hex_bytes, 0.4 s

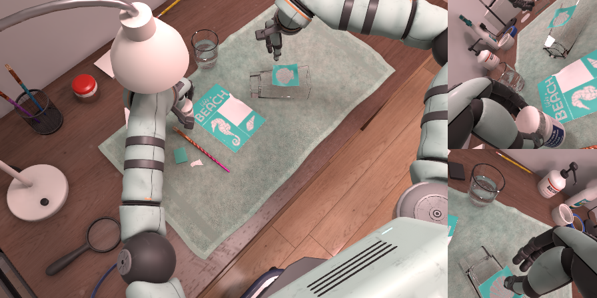R 124 735 576, 8 96 -27, -22 28 93, 17, tips 13 25 105, 18 54 105, 3 54 105. L -91 772 451, 0 100 0, -34 0 -94, 32, tips 13 -17 104, 18 -61 105, 3 -60 105. Camera 1658, 0 92 40, 100 0 0

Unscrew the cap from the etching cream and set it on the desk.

9D06388D37E3B2C6AB2837FF6DE8028019218027FF91A80297BA127EA8007E4B86CA5800800800800800800800800800
